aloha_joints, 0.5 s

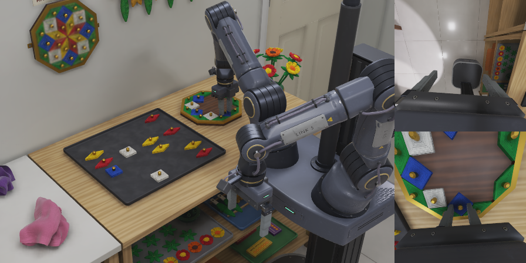R joints 100 37 -18 92 27 40 -46, -111 -604 36, 0 6 -100, -100 -7 0, 31. L joints -16 20 3 102 -22 66 29, 422 140 280, 0 0 -100, 0 -100 0, 110. Torso joints 532. Base. Camera 1109 868 1189, -49 -67 -55, -81 59 0
[-0.279, 0.356, 0.047, 1.784, -0.383, 1.148, 0.508, 1.00, 1.754, 0.649, -0.306, 1.601, 0.474, 0.693, -0.810, 0.28, 0.532, 0.000, 0.000, 0.000]

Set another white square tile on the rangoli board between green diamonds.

[-0.278, 0.356, 0.047, 1.783, -0.382, 1.148, 0.507, 1.00, 1.646, 0.532, -0.347, 1.667, 0.414, 0.730, -0.721, 0.28, 0.532, 0.000, 0.000, 0.000]
